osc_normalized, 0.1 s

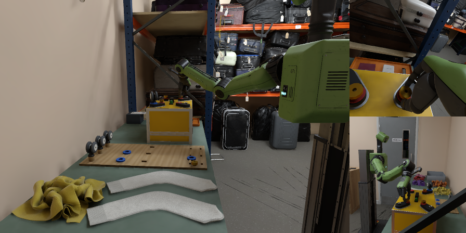R 458 -711 236, 21 -11 -97, -46 -89 0, 16, tips 11 26 124, 17 68 126, 7 45 63, -10 43 56. Base. Camera 491 698 391, 1 -98 -20, -100 0 0

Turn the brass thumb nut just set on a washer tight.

[0.000, 0.000, 0.000, 0.000, 0.000, 0.000, 0.55, 0.008, 0.004, 0.003, 0.000, 0.000, 0.000, -0.003, -0.004, 0.015, 0.000, -0.007, 0.017, 0.000, 0.000, 0.000]
